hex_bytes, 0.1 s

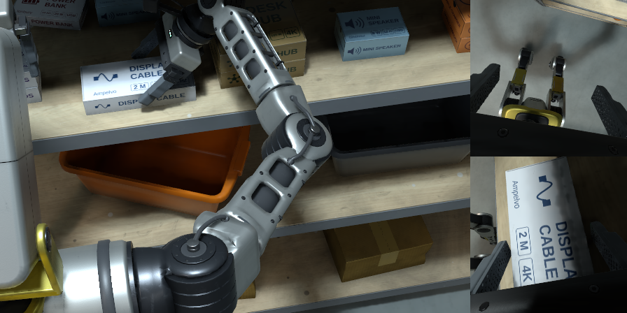R -166 1034 921, -67 73 -13, -19 0 98, 95. L -336 789 710, 0 100 0, 98 0 17, 110. Camera 1495, 0 81 58, 100 0 0

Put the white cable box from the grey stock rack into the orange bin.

7F77F583180080080022F800800800800800800000
